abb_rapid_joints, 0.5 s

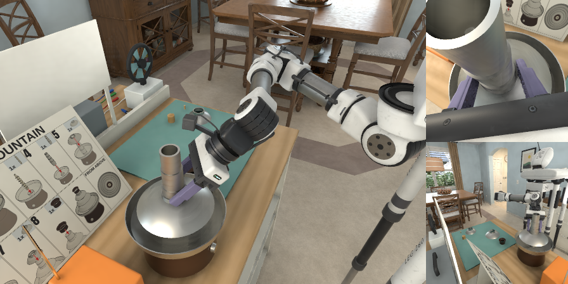R joints 26 98 -76 133 -118 77 71, 618 331 209, 55 48 -68, 65 -76 0, 55. Torso joints 643. Base. Camera 351 648 654, 38 -69 -62, -87 -49 0
MoveAbsJ [26.3,98.2,-75.7,132.7,-117.9,77.0,70.6], vmax, fine, tool0;
g_MoveTo 55.5;
Set_torso [642.7];
Set_base [0.0,0.0,0.0];

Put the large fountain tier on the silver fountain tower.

MoveAbsJ [26.3,97.3,-77.7,133.3,-120.2,76.6,71.4], vmax, fine, tool0;
g_MoveTo 40.4;
Set_base [-0.1,0.0,0.0];
